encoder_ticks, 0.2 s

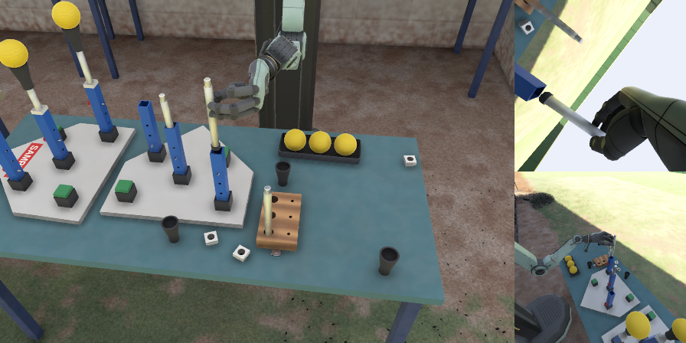R joints 15 14 108 -38 -38 -58, 691 -301 382, 27 -96 0, 96 27 0, 14, tips 20 37 148, 31 70 150, 8 70 150, -13 52 68. Torso joints 626. Base. Camera 1535 -266 991, -71 5 -71, 10 99 -3
2216,2207,3275,1614,1611,1387,14,20,37,148,31,70,150,8,70,150,-13,52,68,626,0,0,2048

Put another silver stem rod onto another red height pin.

2216,2202,3274,1609,1616,1393,1,22,55,143,30,61,147,7,61,146,-13,52,68,626,0,0,2048
